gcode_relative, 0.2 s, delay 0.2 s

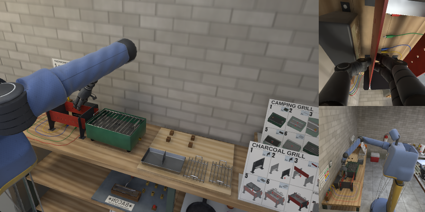R 771 215 128, -14 44 -89, -98 -16 8, 0, tips 0 -10 175, 15 9 178, -15 9 178. Base. Camera -262 -894 932, 80 37 -48, 44 -90 5

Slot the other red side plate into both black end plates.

G91 G1 X0.2 Y0.2 Z0.5 A0.0 B0.0 C0.0 S3.8
M100 (thumb) 0.0 -2.8 0.2
M100 (index) 0.0 3.6 0.2
M100 (middle) 0.0 4.1 0.1
